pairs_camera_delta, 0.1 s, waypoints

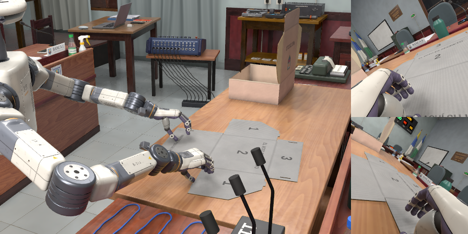R 74 181 1413, 34 66 67, 73 -63 25, 39, tips 12 19 124, 21 73 125, 4 72 125, -12 73 122, -27 75 109. L 24 69 1709, 47 86 20, -88 47 5, 38, tips 15 -19 125, 21 -73 125, 4 -72 125, -12 -73 122, -27 -75 109. Camera 695, -1 -94 -35

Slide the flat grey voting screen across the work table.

R: position x=-20 y=-16 z=+16 rotation rx=-0.3 ry=+0.0 rz=-0.3 grip=+1 thumb thumb_x=-1 thumb_y=+1 thumb_z=+0 index index_x=+0 index_y=+0 index_z=+0 middle middle_x=+0 middle_y=+0 middle_z=+0 ring ring_x=+0 ring_y=+0 ring_z=+0 little little_x=+0 little_y=-1 little_z=+0 | L: position x=+10 y=-17 z=+16 rotation rx=+0.7 ry=+3.7 rz=+3.2 grip=+7 thumb thumb_x=+0 thumb_y=+8 thumb_z=+0 index index_x=+0 index_y=+0 index_z=+0 middle middle_x=+0 middle_y=+0 middle_z=+0 ring ring_x=+0 ring_y=-1 ring_z=+0 little little_x=+0 little_y=+0 little_z=+0
